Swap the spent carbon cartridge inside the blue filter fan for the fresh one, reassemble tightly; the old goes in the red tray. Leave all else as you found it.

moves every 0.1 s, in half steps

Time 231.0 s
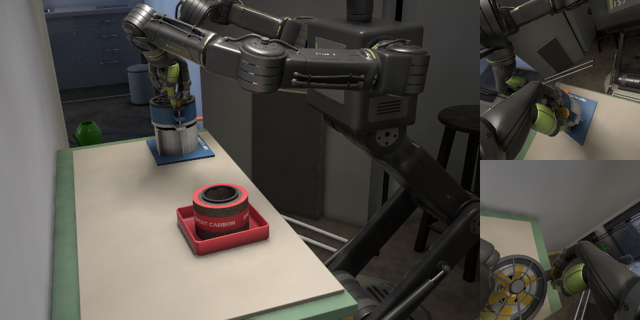C522 R443584582499600499408500540024t514525625i524564625m507564626r490543556l478542551e482541647 L456585544500600500469500405024t516475625i524436625m506436625r490457556l478458551e506555484

R504498498501416498500t501497500r500500504l500498505 L500498496498416499500t500503499r500503503l500501503
R503498499498398499500t501500500i500503500m500504500r500499503l500499504 L500496496500398500500t500501500m500497500r500502506l500501503e540478417
R500498500498398499500r500498506 L501496498502398501500r500501504l501501506e545450431
R500498500497402501500m500499500r500498505l501499504 L503498499502402501500
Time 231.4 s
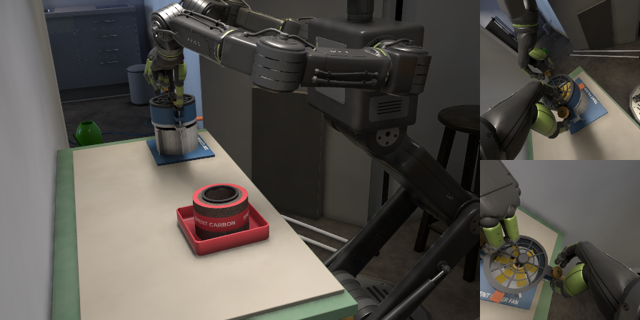C522 R443584582501600500403501474032t515524624i524570625m507571625r490541561l478540555e490548661 L456585544500600499535499406031t516477624i524431625m506430625r490460561l478460555e514549468

R501498498497406501500r500499505l501499504 L504498498503408499500r500500502l500500503
R501498498497408501500r500500502l501499504 L504498498503410499500r500500502l500500502e526426504
R501498498498410499500r500500501 L503498499501410498500r500500502
R503498499498410499500r500500501l500500501 L503496499500410500500r500500502
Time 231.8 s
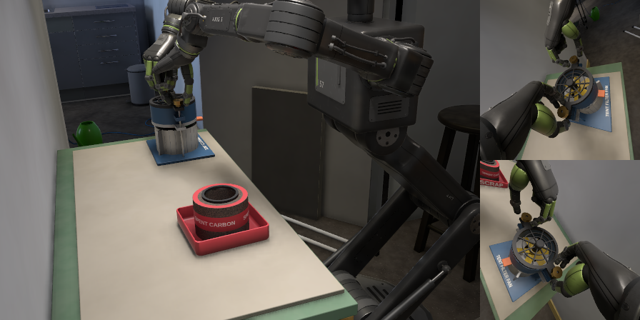C522 R443584582501600500441500419031t515524624i524570625m507570625r490540565l479539560e493554666 L456585543500600500586500449031t516477624i524431625m506430625r490460564l478460559e520534468

R501498498499408502500e478508478 L503498499500408500500r500500502l501501501
R501498498499402502500 L503498499501402498500r500500502
R502498497499394502500 L503498499501394498500e489454593
R502498497497390501500 L501498498500390500500
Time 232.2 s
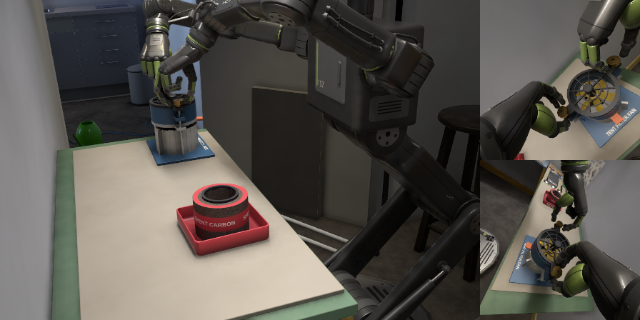C522 R443585582500600500509500400031t515524624i524570625m507570625r490540566l479539560e486556658 L456585543500600500598500519031t516477624i524431625m506430625r490460566l479461560e519522482

R502498497498388499500 L501496498500388500500e473498600
R502498497500388500500 L503498499501388498500e455544585
R502498497499396502500t500505500i500495500m500495500 L505500499501396498500t499495500i499504500m500505500e448574569
R504498498502422501500 L506500497501420498500e459570550
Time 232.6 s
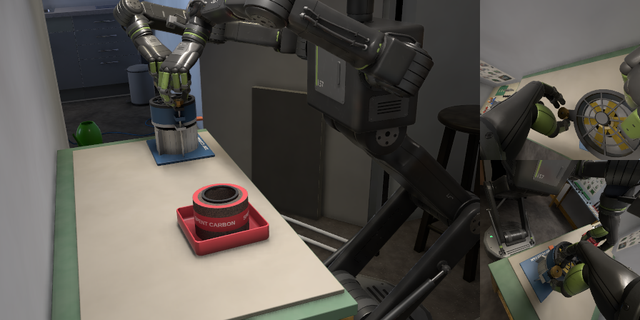C522 R442585582500600499578499438028t515525624i524569625m507568625r490540566l479539560e476556639 L456585543499600500555501584029t515476624i524432625m506431625r490460566l479461560e511528500

R505498499502454501500t500505500i500495500m500495500 L505500499501454498500t500495500i500504500m500505500e476546532
R504496500502494501500t500501500i499499500m500499500 L505500499499494497500t501499500m500502500
R503496499502530501500t501507498i499497499m499497499r500500499l500500499 L504498500500530500500t501494498m500501499r500500499l500500499
R502498501502570501500t501514496i499494498m499495498r500500497l501500497e522500562 L501498498500570500500t501489497i499503499m500503498r500500497l500500498
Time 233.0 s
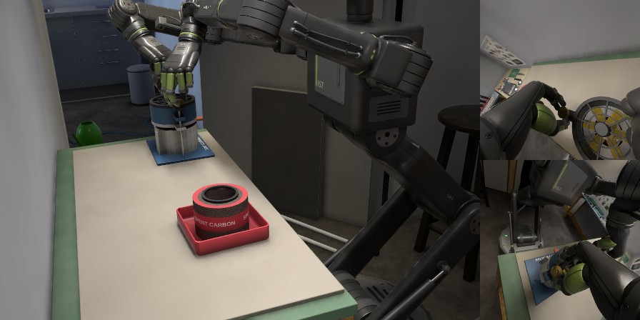C522 R443585582500600499584499446021t515528624i524565625m506564625r490540566l479539560e475556637 L456585543500600500546500589023t515473624i524436625m506436625r490460566l479461560e509533501

R503498499502598501500t502512497 L502498497500598500500t501483495i499506498m500506497l501500497
R504496500502610501500t502511497r500500497l501501497 L504496498502610501500r500500497
R504496500502612501500t503513496i499493498m500495498r500500497l501500497e554500590 L504498498502612501500i499507498m500506498r500500497l501500497
R504496498500612500500t503514496r500500497l500500498 L504496498502610501500t499485496r500500497
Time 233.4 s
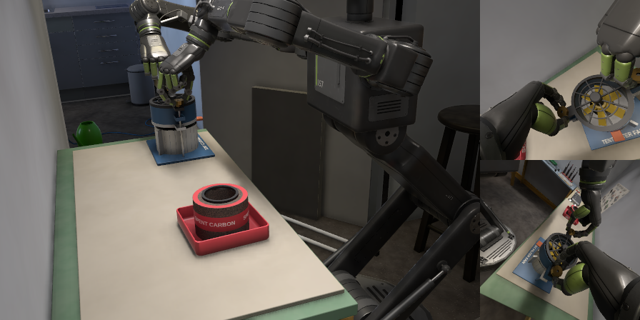C522 R442585582500600501523501403019t514530624i524565625m506563625r490540562l479539556e484556656 L456585543500600500595500532019t517470624i524436625m506437624r490460562l480461557e513534481

R504496498499608502500t504515496i499492498r500500497l500500498 L504496498502608501500r500500497l500500498e523536418
R505496499499604502500m500495498r500500497l500500498 L503496499502604501500r500500497l500500498
R505496499499600502500l500501498e531482530 L503496499501600503500l500500498
R504496498500598500500 L501496498502598501500
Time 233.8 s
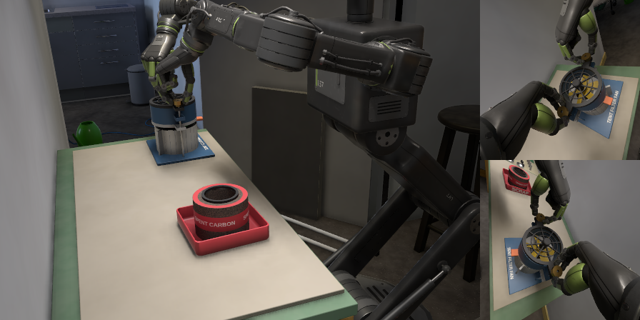C522 R443585583500600500449500414018t514530624i524564625m506562624r490540558l479539553e493553666 L456585543500600499590499457018t516470624i524436625m506437624r491460558l479461554e516543467

R504496498502596501500t504515495i498493498r500501498l500501499 L501496498502594501500t499486496r500499498l500499498
R502496497501594503500 L500498500502594501500e484548507
R502496497501594503500 L500498500502594501500
R502496497502594501500r499501499l500501499e468464451 L503498499501594503500t498486496r499498499l500499499
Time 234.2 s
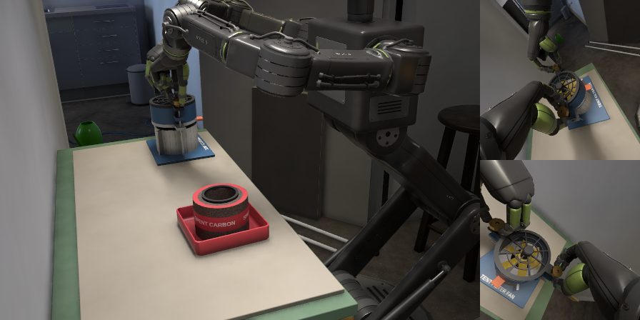C522 R443585583501600499406500467018t514530624i524564625m506562624r491541557l479540552e491548663 L456585544501600499541499409018t516470624i524437625m506437624r491459557l479460552e513554467

R502496497502602501500 L503498499501600503500
R502496497503606502500t503512497i499494499m500496499 L503498499500604500500t499488496i499505498m500505498e461508589
R502494497503586502500t501505499i500498499m500499499 L503498502500586500500t500496499i500502499m500502499r500501500
R501494498502552501500t500499500i500501500m500501500r501499500l500499501 L503498502500554500500t500501500i500499500m500499500r501501500l500501501
